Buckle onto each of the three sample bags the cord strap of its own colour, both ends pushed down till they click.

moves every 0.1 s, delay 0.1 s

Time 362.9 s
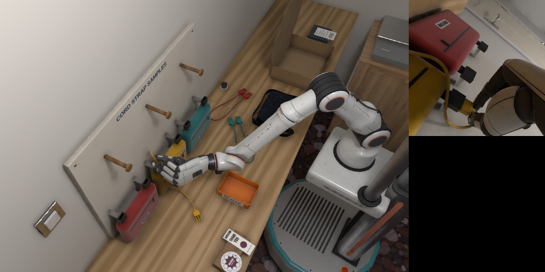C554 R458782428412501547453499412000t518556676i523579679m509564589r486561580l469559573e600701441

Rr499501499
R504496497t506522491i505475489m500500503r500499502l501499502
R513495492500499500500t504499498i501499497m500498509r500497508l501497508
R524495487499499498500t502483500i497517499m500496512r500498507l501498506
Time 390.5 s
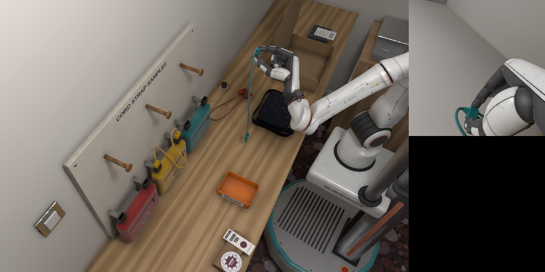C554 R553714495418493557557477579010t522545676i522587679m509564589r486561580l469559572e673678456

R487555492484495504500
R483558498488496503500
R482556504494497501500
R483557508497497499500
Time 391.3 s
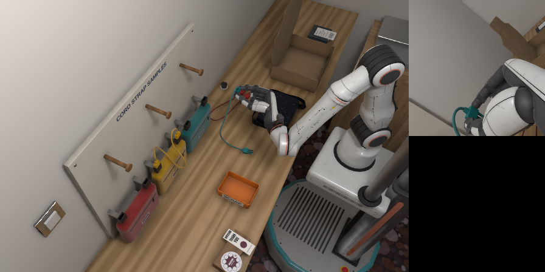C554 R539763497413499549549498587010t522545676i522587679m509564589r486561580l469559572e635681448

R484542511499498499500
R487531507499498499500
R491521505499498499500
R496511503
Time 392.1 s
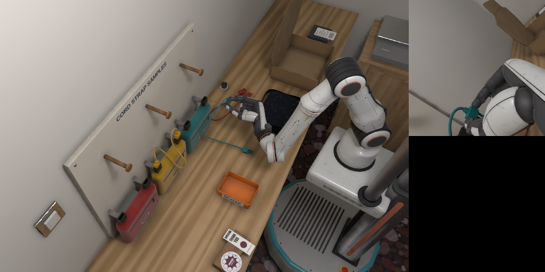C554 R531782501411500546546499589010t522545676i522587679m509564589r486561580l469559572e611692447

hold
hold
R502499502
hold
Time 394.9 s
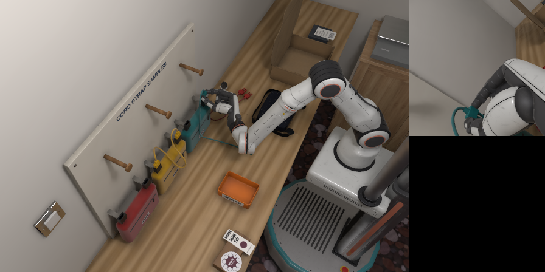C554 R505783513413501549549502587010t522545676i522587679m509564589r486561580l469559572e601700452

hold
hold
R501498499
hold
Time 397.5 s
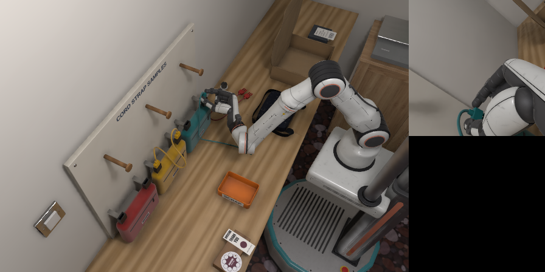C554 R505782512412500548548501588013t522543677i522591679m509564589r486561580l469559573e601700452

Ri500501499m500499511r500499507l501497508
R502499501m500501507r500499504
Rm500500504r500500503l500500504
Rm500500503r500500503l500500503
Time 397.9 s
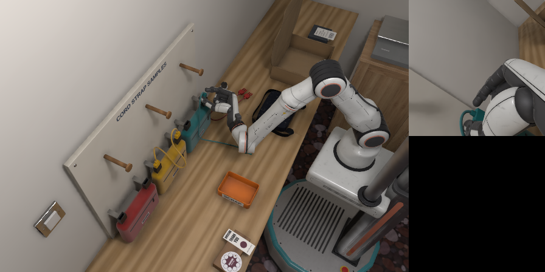C554 R504781513412500548548501588017t521540677i522594678m509562599r486559588l470556580e601699453

Rr500500503
R502500501m500500503r500500503l501500502
Rm500500503l501500502
Rm499500503r500499502
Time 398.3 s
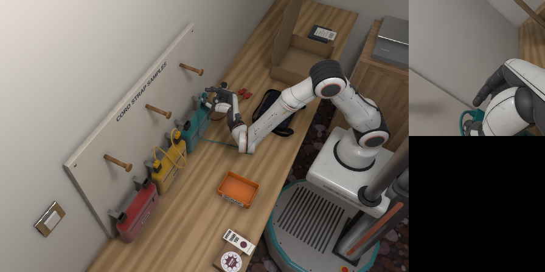C554 R505781513412500548548501588017t521540677i522593678m509562601r486558591l469556583e601699453

Rm499500503r500499502
hold
R501497501t500505500i500496500
R501493501500499500500
R500492501t500505500i500495500
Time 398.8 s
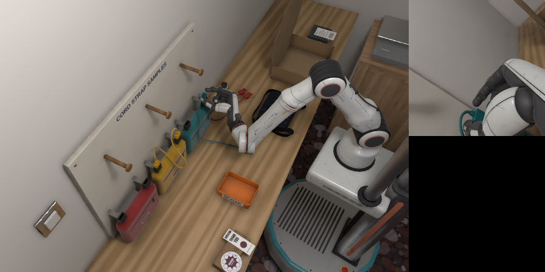C554 R504781513412500548548501588015t521541677i522593678m509562605r486557594l470556585e601699453

R501494501t500504500i500495500
Rt500504500i500495500
Rt500504500i500495500
Rt500504500i500495500
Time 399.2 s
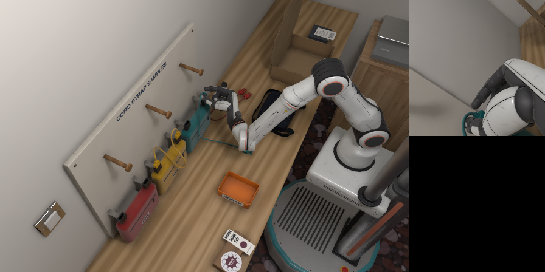C554 R504779513412500547547500588006t522547677i522587678m508562605r486557594l470556585e603698453

Rt499504500i500495500
R501500500t500505500i501495500
R501501500t500505500i501494500
R502503501t500502500i500496500
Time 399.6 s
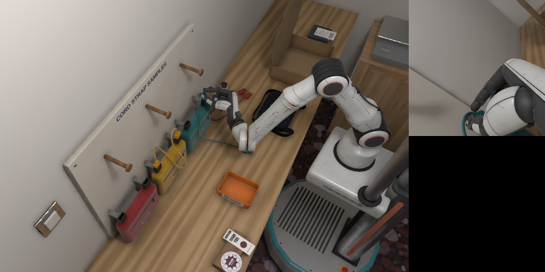C554 R504779513412500547547500588000t521551677i523581678m508562605r486557594l470556585e603698453

R502506501t501512496i502488496m500500499r500500498l500500498
R502508501t502525491i504476490m501500495r500500496l501500496
R502510500500500500500t502537485i506465484r500500496
R502512501i506464483m500500495r500500496l501501496
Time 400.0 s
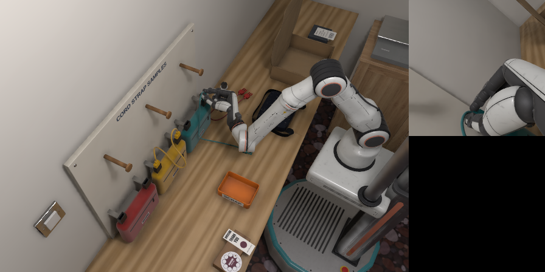C554 R504781513412500547547500588000t524553677i523578679m509562603r486557592l470556583e601699453

R502515501t501536485m500500496r500500496l501501496
R503517501m500500496r500500496
R503519501m500500496r500501496l500501497
R503521501m500500496r499501496l500501497
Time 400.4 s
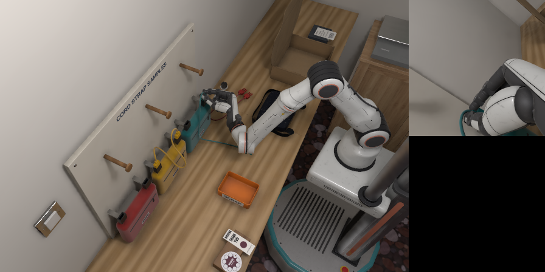C554 R504782513412498547547500588000t526554677i525579679m509562597r486557587l470557578e599701453

R502519500m500500496r499501496l500501497
R501520500m500500496r499501496l500501497
hold
Rm500501497r500502498l500501498
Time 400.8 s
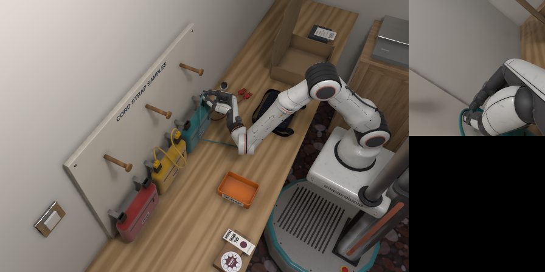C554 R504784513412497547547500588000t529555677i525579679m509562592r486558582l469558574e598703453

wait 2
Rt497534485m500501499r499502499
hold
R502515500
R502509500
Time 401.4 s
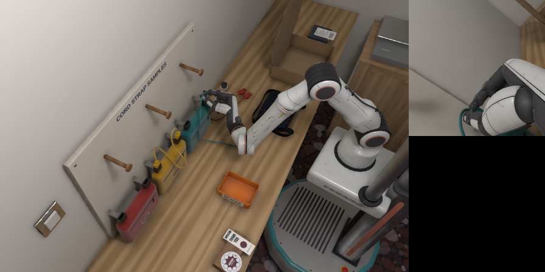C554 R504784513412497547547499588000t529555677i525580679m509564589r485561579l469559572e597703453

R502504500
R501500500
R501498500
R501498500
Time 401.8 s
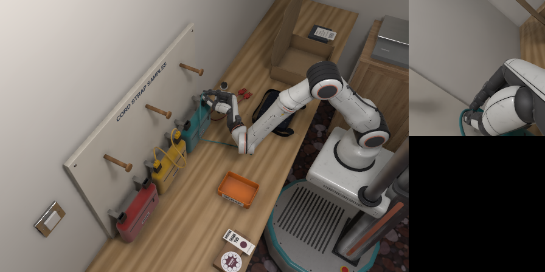C554 R504783513412499547547500588000t527555677i524579679m509564589r485561579l469559572e599701453

R501498500
hold
Rt499528489i505469487r500501499
Rt498521493i503476491m500501498r500501498l500501498
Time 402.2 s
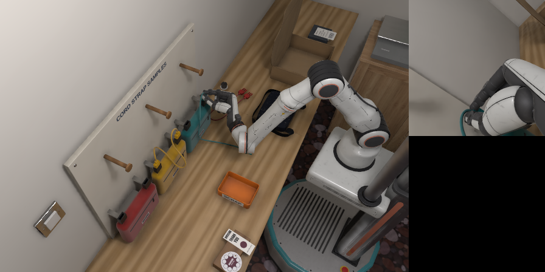C554 R504783513412500547547500588000t526555677i524580679m509564589r485561579l469559572e600700453

Rt498518494i503479493m500501499l500501499
R502500500t498515495i503482494m500500501r500500501l500500501
Rt498502498i501495497m500498507r500500504l501498505
R507500497t497488499i499510498m500497513r500496511l501498507
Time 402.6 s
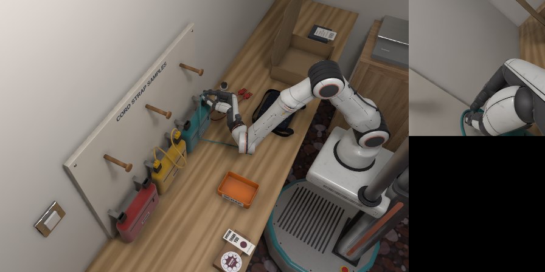C554 R504783513412500547547500588000t524554677i522580679m509564588r486561579l468560572e600700453

R517500492t497483500i499516499m500499510r500498509l502496510
R531500485499501500500t497482500i499517499m500500505r500498505
R543498479i499511500m500500503r500500503l501499505
R546497479500501501500t500497500i500502500m500500503r500500503l500500503
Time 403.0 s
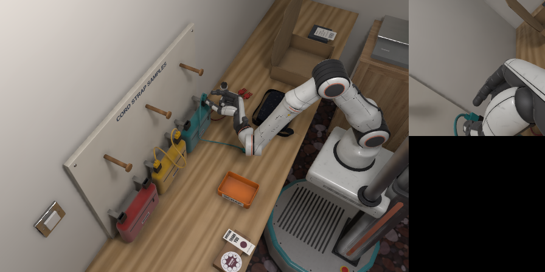C554 R513783509412501548548501588021t521537676i522596678m509562600r486558589l470555582e603698451

R540498483500501501500t500501500m499500503r500500503
R531498487m499500503r500500502
R523498491500501501500m500500503r500499502
R514499496i499499500
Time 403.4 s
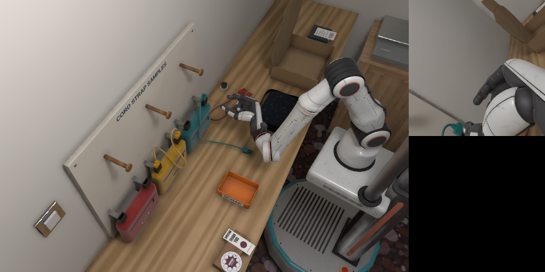C554 R529782501413501548548501587022t521536676i522597678m509562604r486558592l469556585e611692447

R506500499
R502499500
Ri500499500
hold
R502500501502499500500
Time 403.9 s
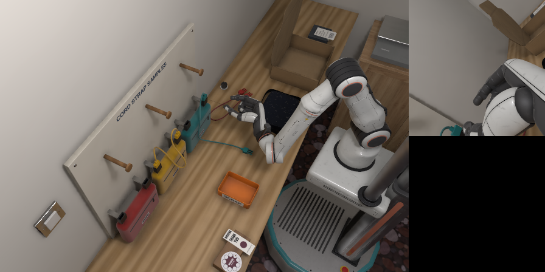C554 R531782501413500549549501587022t521537676i521597678m509562605r486557593l469556585e612692446

R503502500506496499500
R504505500511491498500
R506507500515487497500
R505508501517485496500
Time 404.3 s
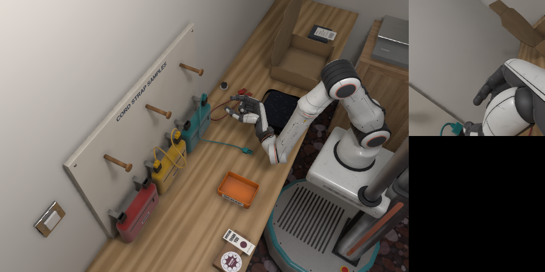C554 R532783500409497540540490591021t521536676i522597678m509562605r486557593l469556585e608694447

R501508502517483496500
R496508503516481496500
R493507505516481496500
R493506505515481496500
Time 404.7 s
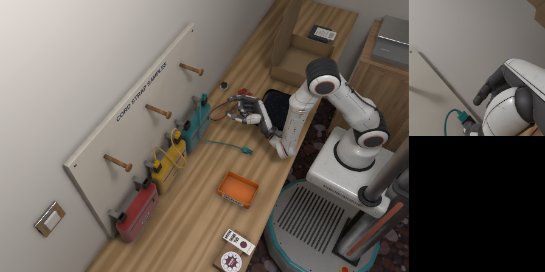C554 R530787499401497514514465592021t521537676i522597678m509562605r486557593l469556585e599701457

R497505503515481496500
R504503501515481496500
R510501498515482496500
R515501495515483495500
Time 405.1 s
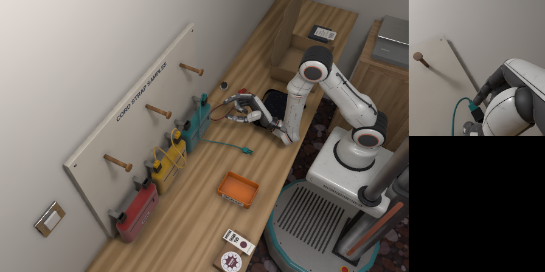C554 R529789498401503486487445583021t521537676i522597678m509562605r486557593l469556585e599707478

R517502494516485495500
R517504493517486495500
R516511492518487493500
R515516491518488491500
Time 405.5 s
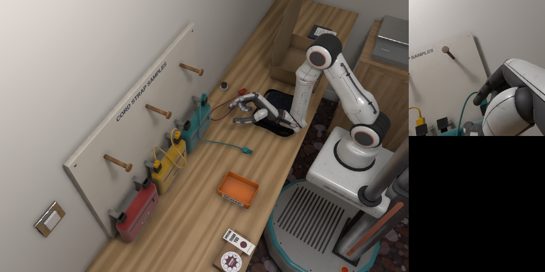C554 R536792494407516467466430562021t521537676i522597678m509562605r486557593l469556585e608706494

R513517491519489490500
R510515491520488489500
R507512492520487489500
R505509494520486489500
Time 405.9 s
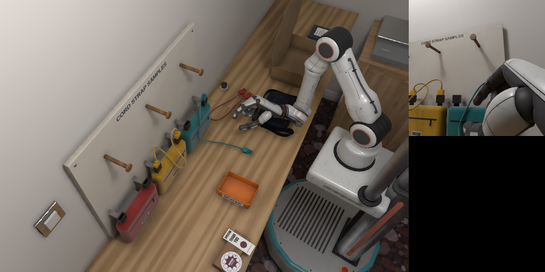C554 R541801490417538459448422534021t521537676i522596678m509562605r486557593l469556585e618703499

R502508496519485489500
R500507498518484489500
R500507498517484489500
R500507498517483489500
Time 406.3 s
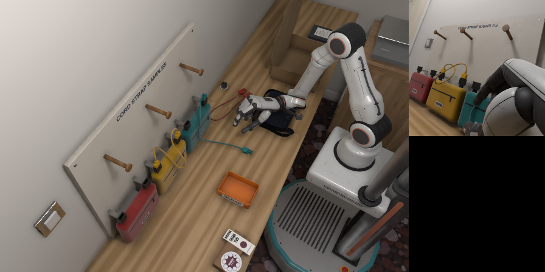C554 R543806487434560455433426500021t521537676i522596678m509562605r486557593l469556585e625696496

R500507497517483489500
R501506497516484489500
R501505496515484489500
R501505495516484490500
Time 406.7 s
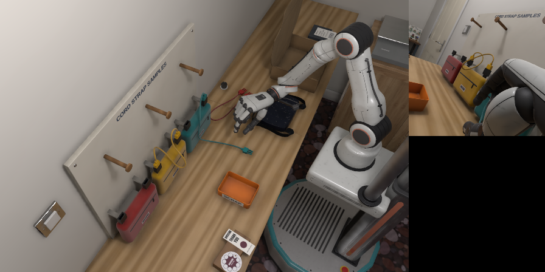C554 R544811486456579458427441466021t521537676i522596678m509562605r486557593l469556585e628691490

R500506494516484490500
R501506494516484490500
R501507494516484490500
R501508494516484491500
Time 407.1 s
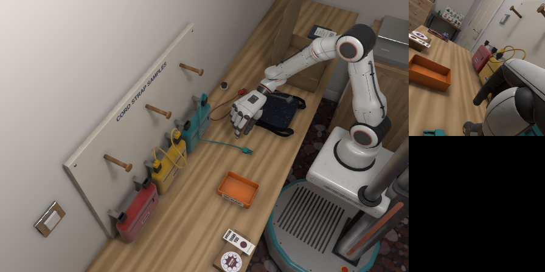C554 R545815484478593471432464436021t521537676i522596678m509562605r486557593l469556585e628689483

R500509494517483491500
R501510494516484492500
R501512495514487493500
R502514495511489494500
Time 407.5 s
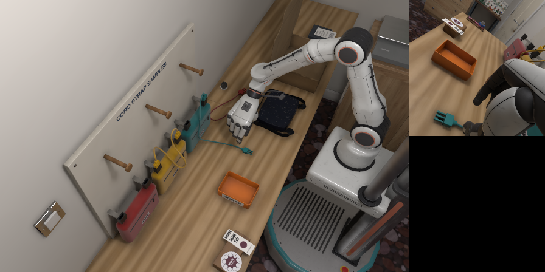C554 R546820483495599491447490416021t521537676i522596678m509562605r486557593l469556585e625688478

R502515495507494496500
R503515496503498499500
R503509498
R501502500500500500500
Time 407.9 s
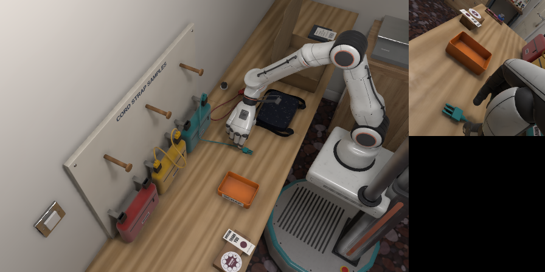C554 R547827481501600499454500411021t521537676i522596678m509562605r486557593l469556585e621690476

R501499500
hold
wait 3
R500499499
hold
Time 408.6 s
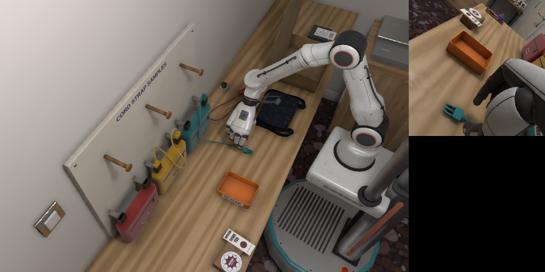C554 R547827481501600499454500411021t521537676i522596678m509562605r486557593l469556585e620690476

hold
hold
R509509496500499500500
R515518493500498501500
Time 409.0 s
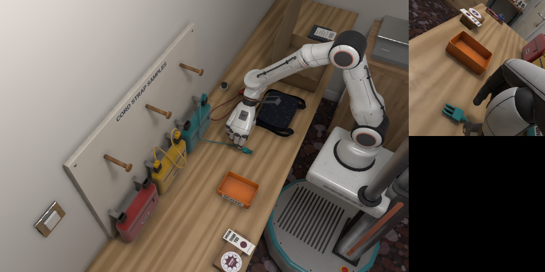C554 R547827481501600500454500411021t521537676i522596678m509562605r486557593l469556585e620690476

R511520494
R504516498
R502514499
R501511500
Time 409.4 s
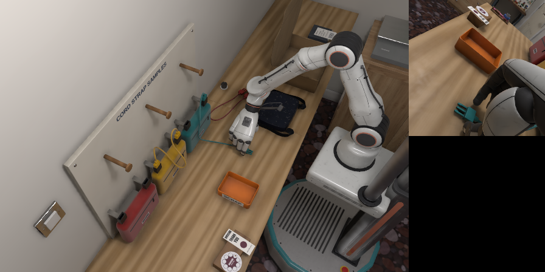C554 R550836479500600499455500410021t521537676i522596678m509562605r486557593l469556585e618692478

R501506500
hold
Rt500505499i500495499m500500499l501500499
Rt501513497i501488497m500500496r500500496l501500496
Rt501518496i502482496m500499495
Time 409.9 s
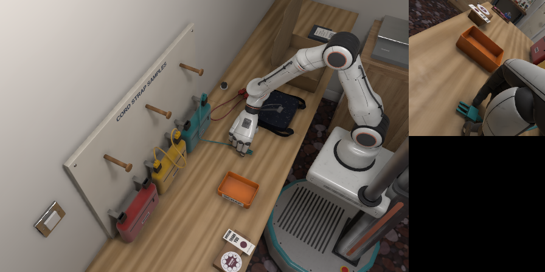C554 R550838479500600499455499410021t521537676i522596678m509562605r486557593l470556585e616693479

Rt501513497i502487497m500500495r500500496l501501496
R501499500t501507499i501494499m500500495r500500496l501501496
Rm500500496r500501496
Ri500493499m500500496r500501496l500501497
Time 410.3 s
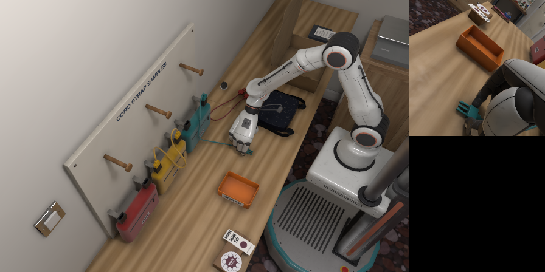C554 R550838479500600499455500410009t522545675i523588676m509562598r486557588l470556580e616693479

Rt500508498m500500496r500501496l500501497
hold
Rt501510498i501492498m500500496r500501496l500501497
hold
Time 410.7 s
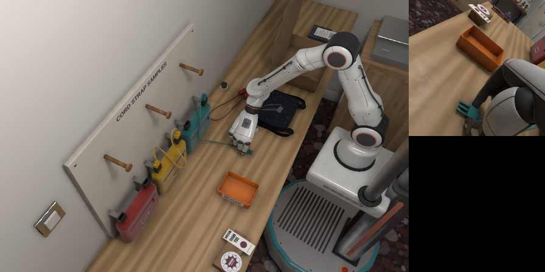C554 R550838479500600499455499410009t521544675i522588677m510562593r486558583l470558576e616693479

Ri501491498m500501497r499501497l500501498
hold
Rm500502498r499502499l500501499
hold
R501498500
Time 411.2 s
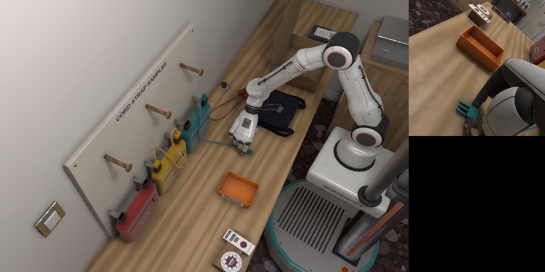C554 R550838479500600499455499410010t521544676i522588677m510564589r486560580l469559573e616693479

R502488500
R502475500501500502500
R500458500503499507500t501510498i502489497r500501499
R498448499504499512500
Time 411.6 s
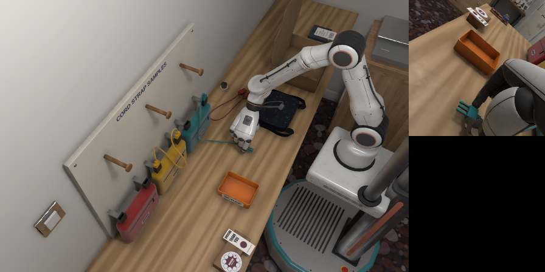C554 R550830479497600501456499410010t522545676i522588678m510564589r485560580l469560573e620690477

R497448498505499517500
R496452498506499520500
R495456499507499521500
R495459499507499522500
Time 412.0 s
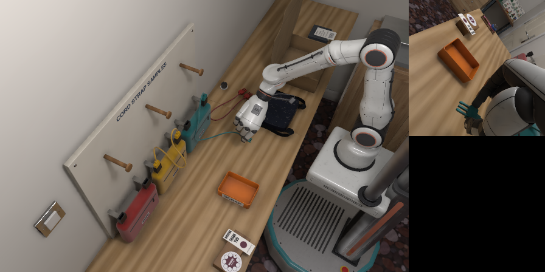C554 R547808479471595509458496410010t522545676i522588678m510564589r486561579l469560572e639680466

R494462498507499522500
R492464498508500522500
R489467499508500522500
R485468499508500522500
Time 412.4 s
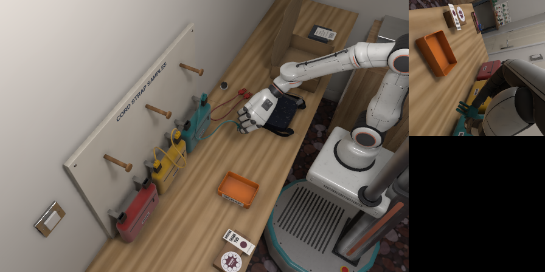C554 R542791478442579519460492409010t522545676i522588678m510564589r486561579l469560572e656677456

R479471499508500522500
R474476498508500521500
R468481498509500521500
R463486498509501522500
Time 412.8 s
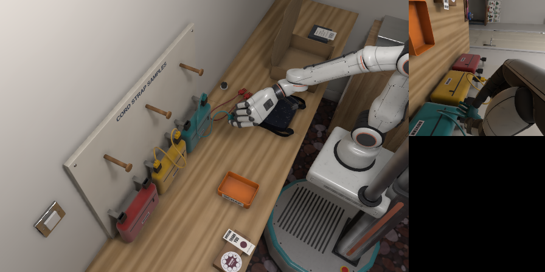C554 R530778478420554527462491408010t522545676i522588678m510564589r486561579l469560572e662677452

R460494498510503521500
R458501498511505519500
R455505497513507518500
R453507497513508517500
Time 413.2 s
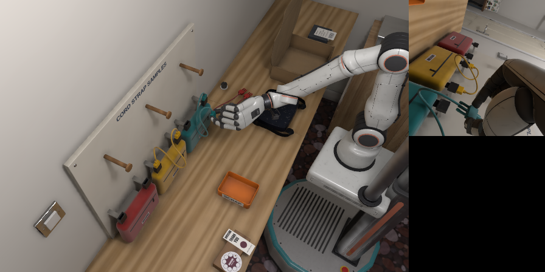C554 R512774478411524539459494409010t522545676i522588678m510564589r486561579l469560572e649678458

R457506498511507513500
R462504499508505509500
R471502498505503506500
R481503498
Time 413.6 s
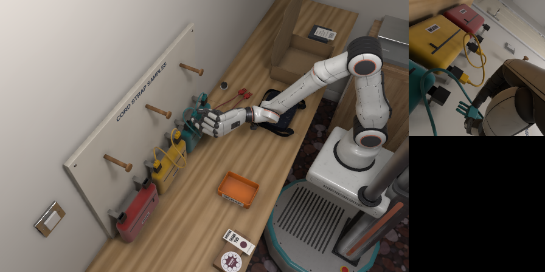C554 R494775477413503550450500413010t522545676i522588678m510564589r486561579l469560572e627684461

R490502498
hold
hold
hold
R499501503499497501500
